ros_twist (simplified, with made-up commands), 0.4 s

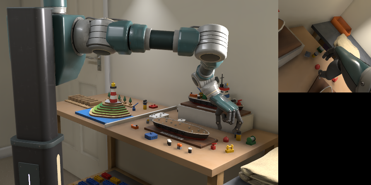R 357 -564 859, -1 0 -100, -27 -96 1, 45, tips 15 17 124, 24 77 125, 6 77 125, -10 41 66, -21 39 60. Base. Camera -962 -595 1279, 94 28 -21, 29 -96 0

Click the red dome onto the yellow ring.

twist: {linear: {x: 0.000, y: 0.006, z: -0.033}, angular: {x: 0.00, y: 0.00, z: 0.00}}
gripper: {position: 0.035}
thumb: {thumb_x: 0.000, thumb_y: 0.013, thumb_z: 0.000}
index: {index_x: 0.000, index_y: -0.012, index_z: 0.000}
middle: {middle_x: 0.000, middle_y: -0.010, middle_z: 0.000}
ring: {ring_x: 0.000, ring_y: 0.000, ring_z: 0.000}
little: {little_x: 0.000, little_y: 0.000, little_z: 0.000}
cmd_vel: {linear: {x: 0.000, y: 0.000}, angular: {z: 0.000}}
